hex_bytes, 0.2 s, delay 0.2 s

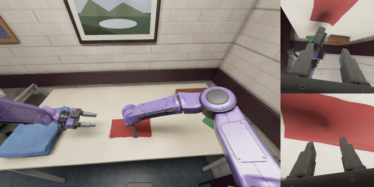R -43 595 352, 0 94 34, -91 14 -38, 46. L -263 499 313, 83 52 22, -20 -10 98, 50. Base. Head 0 43. Camera 691, 0 68 73, 100 0 0

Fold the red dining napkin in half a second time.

7C584F8837E48549848337B484B7878B072C7CC789800800800800800
